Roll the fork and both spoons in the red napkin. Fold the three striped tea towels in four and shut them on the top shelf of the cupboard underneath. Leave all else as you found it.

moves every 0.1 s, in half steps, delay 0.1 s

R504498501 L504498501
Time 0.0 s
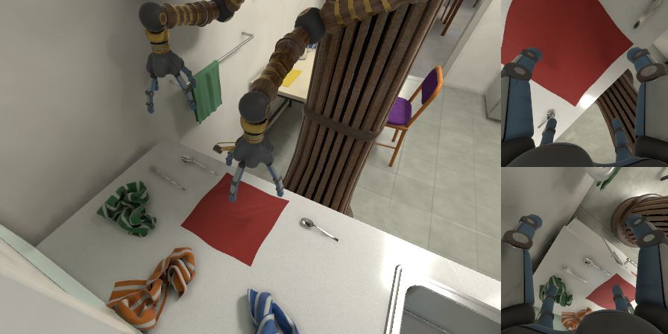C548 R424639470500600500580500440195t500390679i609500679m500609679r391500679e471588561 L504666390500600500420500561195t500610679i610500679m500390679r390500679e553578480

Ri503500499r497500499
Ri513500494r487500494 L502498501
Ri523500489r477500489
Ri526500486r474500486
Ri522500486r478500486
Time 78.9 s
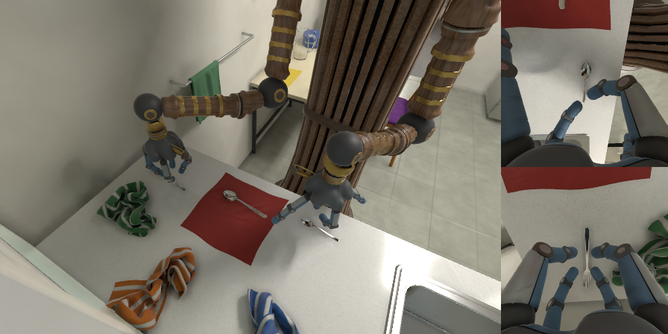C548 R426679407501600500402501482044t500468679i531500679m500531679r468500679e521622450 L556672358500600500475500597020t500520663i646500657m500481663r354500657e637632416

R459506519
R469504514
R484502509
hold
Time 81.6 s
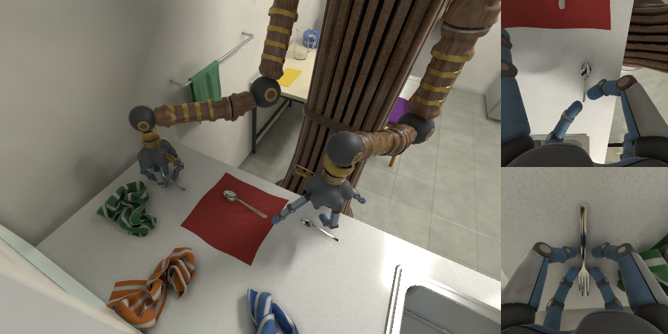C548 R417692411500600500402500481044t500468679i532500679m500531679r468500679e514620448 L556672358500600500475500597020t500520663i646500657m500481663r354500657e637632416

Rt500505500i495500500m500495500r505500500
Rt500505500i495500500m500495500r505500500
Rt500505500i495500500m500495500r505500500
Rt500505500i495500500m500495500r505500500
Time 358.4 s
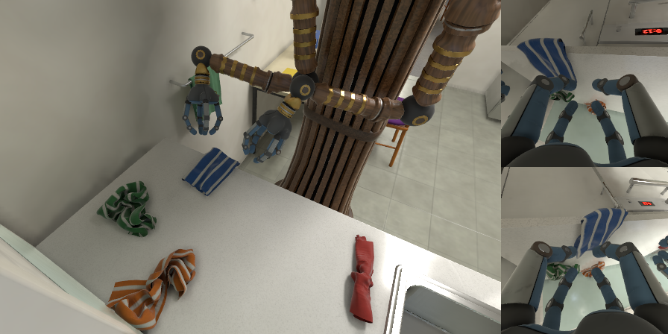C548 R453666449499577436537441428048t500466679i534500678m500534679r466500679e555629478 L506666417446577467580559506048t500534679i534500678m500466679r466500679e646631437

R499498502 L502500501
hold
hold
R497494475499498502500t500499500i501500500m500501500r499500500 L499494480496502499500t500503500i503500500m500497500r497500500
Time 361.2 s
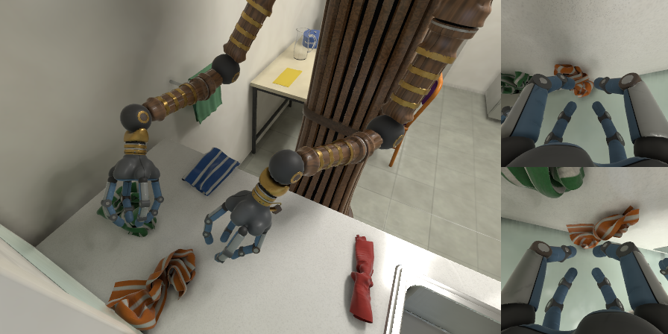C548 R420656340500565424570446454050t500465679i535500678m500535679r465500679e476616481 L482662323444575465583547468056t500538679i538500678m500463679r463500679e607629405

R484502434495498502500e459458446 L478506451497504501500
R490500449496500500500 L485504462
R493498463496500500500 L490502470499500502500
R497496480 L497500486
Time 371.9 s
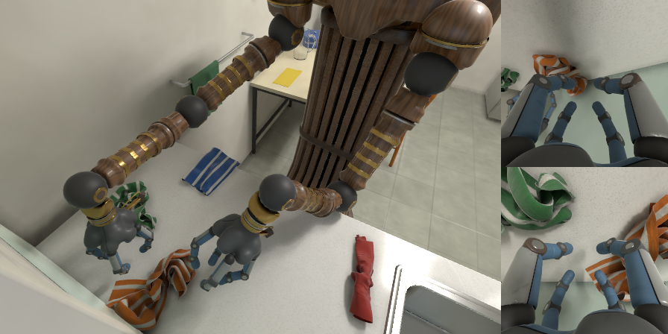C548 R411681328497600494527495404068t500457679i544500678m500544679r456500679e453626429 L476664309443574466582547466056t500538679i538500678m500463679r463500679e581679380

R505504481491500507500t500512500i489500500m500488500r512500500
R505506476486500508500t500512500i489500500m500488500r513500500
R506506472486500508500t500512500i488500500m500488500r513500500
R504508474486500508500t500511500i488500500m500488500r512500500
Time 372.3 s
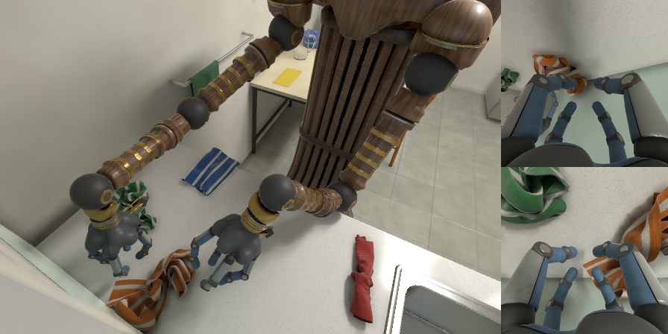C548 R411682324493599487528490404044t500469679i533500679m500532679r468500679e454629430 L476664309443574466582547466056t500538679i538500678m500463679r463500679e581679380

R504506472486500508500t500505500i489500500m500494500r506500500
R506506472486500508500t500504500i495500500m500494499r505500499
R506506472486500510500t500502499i497500498m500496498r505500498e503512503
R506508474484500509500t500509496i490500494m500487494r513500494
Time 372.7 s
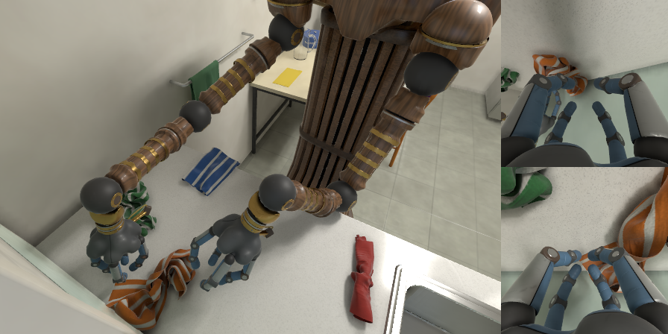C548 R411683318488597479528483406025t500478679i522500679m500523679r478500679e455633430 L476664309443575466582547466056t500538679i538500678m500463679r463500679e581679380

R503510475486500508500t500502499i497500499m500497499r503500499
R503514475489500506500t500505497i491500496m500492496r508500496
R503520482492500503500t500507496i487500494m500489494r511500493
R500524489t500497502i504500503m500505503r495500503
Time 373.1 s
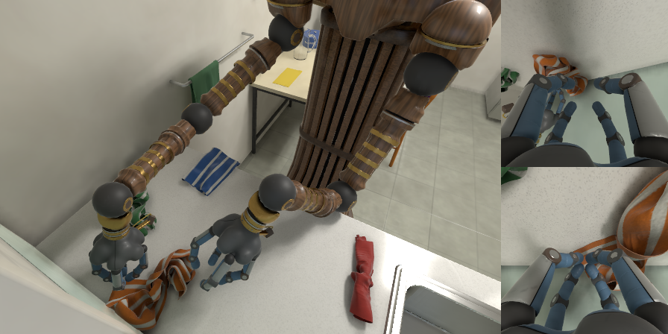C548 R411686311482593469529475408012t500484677i516500676m500515676r486500676e456636432 L476664309443574466582547466056t500538679i538500678m500463679r463500679e581679380

R498520495t500494504
R499512497
hold
R504500501
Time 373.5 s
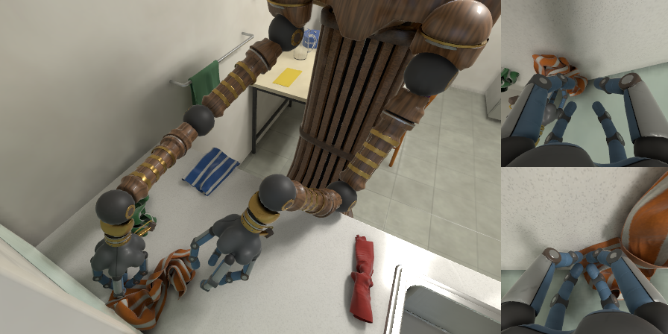C548 R410691309482593467529474408017t500482678i518500678m500519678r482500679e457637431 L476664309443574466582547466056t500538679i538500678m500463679r463500679e581679380

hold
Rt500498501
hold
Rt500497501
R504500501i502499500
R506500507
R508502512
R512502519t500497502i502500501
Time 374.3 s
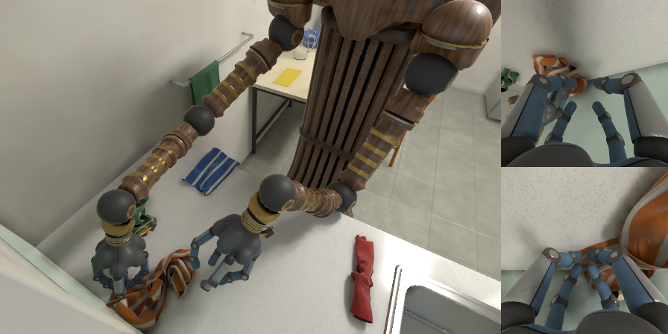C548 R411691310482593467530473408019t500481678i519500678m500520679r481500679e457637431 L476664309443574466581547466056t500538679i538500678m500463679r463500679e581679380

R512502526t500496502
R512502530
R512502530 L502500501
R512502530t500496502
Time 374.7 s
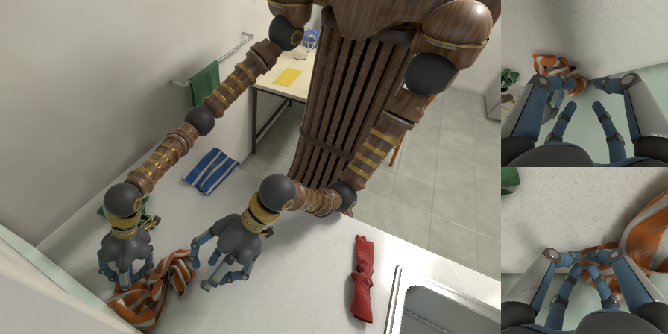C548 R413691314482593467530473408019t500481678i520500678m500520679r481500679e456642436 L476664309443574466581547466056t500538679i538500678m500463679r463500679e581679380

R513502528
R512502526i501499501
R509502521t500495502
R507502515
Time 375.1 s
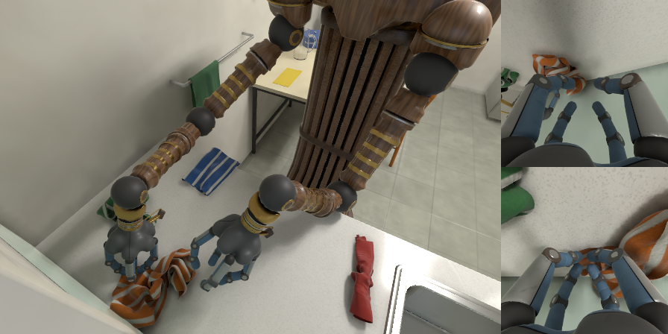C548 R415691320482593467530473408019t500481678i520500679m500520679r481500679e455647441 L476664309443574466581547466056t500538679i538500678m500463679r463500679e581679380

R506502513
Ri502500501
hold
hold
R503488503t500492503i505500502m500503500r496500500
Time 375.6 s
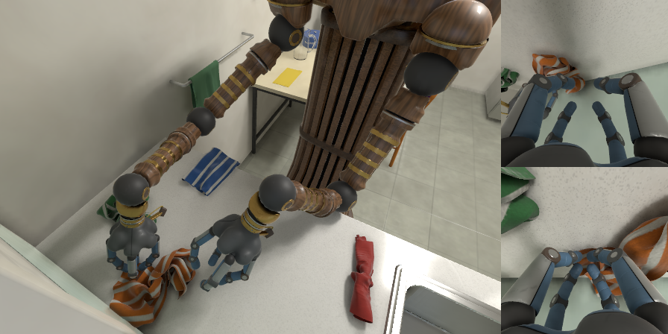C548 R415691322482593467530473408020t500480678i520500679m500520679r481500679e455648443 L476664309443574466582547466056t500538679i538500678m500463679r463500679e581679380

R500476506503500499500t500486502i512500501m500509500r491500500
R497470507508500495500t500484500i515500500m500514500r486500500
R496470509516500491500t500486498i516500499m500517500r482500500
R496474511521500489500t500488498i515500499m500517500r482500500
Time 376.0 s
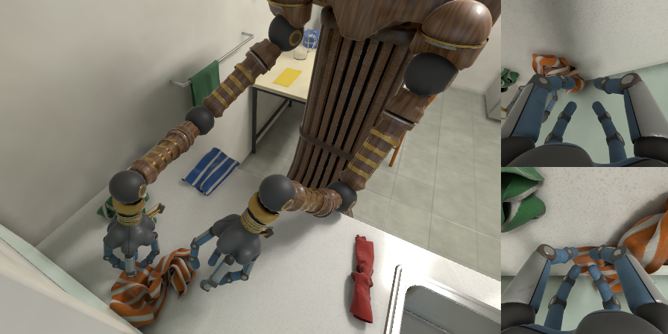C548 R415687323483594470529475408039t500468680i529500680m500526679r474500679e454646442 L476664309443574466582547466056t500538679i538500678m500463679r463500679e581679380

R494478515522500487500t500493499
R492482514522500487500
R492482514523500490500
R495484513521500491500
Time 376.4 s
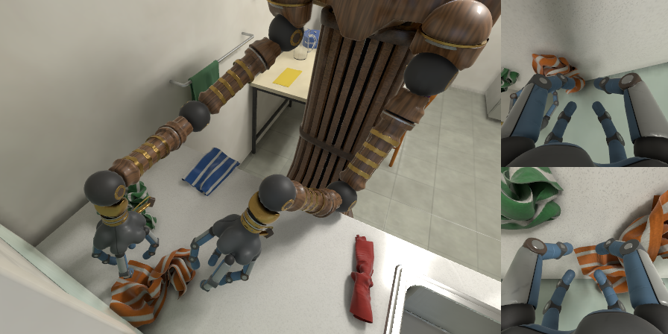C548 R413683326492599485528488405067t500456679i543500679m500542679r457500679e453634433 L476664309443574466582547466056t500538679i538500678m500463679r463500679e581679380

R498486512516500491500
R498490512512500492500
R499490508508500495500
hold
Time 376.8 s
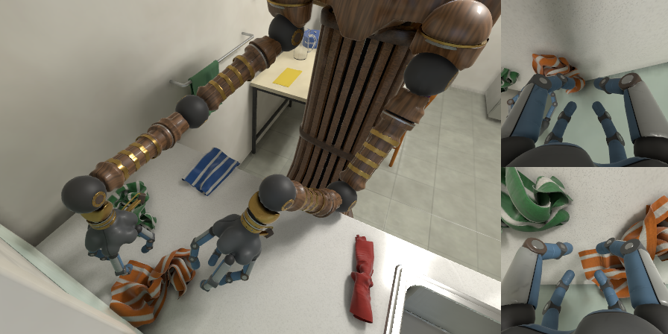C548 R412681329500600498527498404068t500456679i543500679m500543679r456500679e454623426 L476664309443574466582547466056t500538679i538500678m500463679r463500679e581679380

hold
hold
hold
hold
R504506506
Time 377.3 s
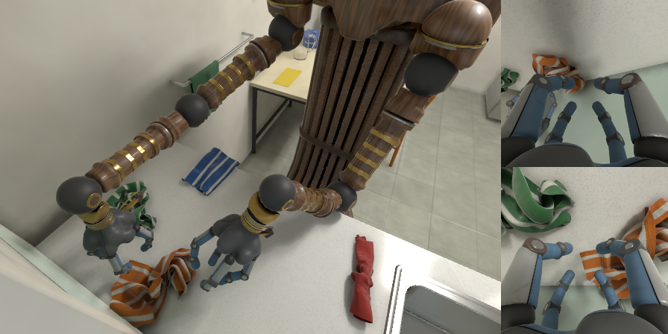C548 R411680329500600500527500404068t500456679i543500679m500543679r456500679e455622424 L476664309443574466582547466056t500538679i538500678m500463679r463500679e581679380

R503518508
R505530510
R505536510
R505534510
